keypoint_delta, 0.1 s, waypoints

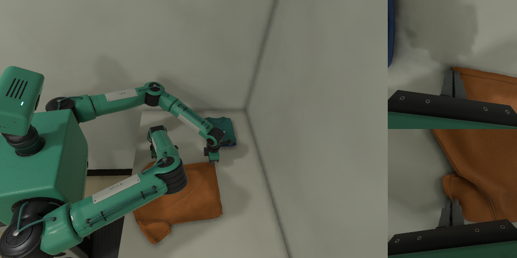R -144 998 695, -1 100 -2, -24 -2 -97, 3. L 129 1002 688, 0 100 -1, 11 -1 -99, 2. Base. Camera 1018, 3 73 68, 100 -4 0

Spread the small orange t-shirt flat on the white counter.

R497475491494499509499501517 L500485493499500511500499502 B500500500
